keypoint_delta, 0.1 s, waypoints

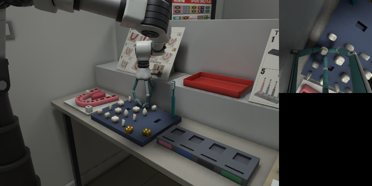R 13 443 992, 0 100 -1, -69 0 -72, 29, tips 0 -27 200, 15 9 199, -15 9 199. Base. Camera 466, -1 36 93, 100 3 0

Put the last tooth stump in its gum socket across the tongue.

R500500499497500498503500504t500502500i497499500m503499500 B500500500
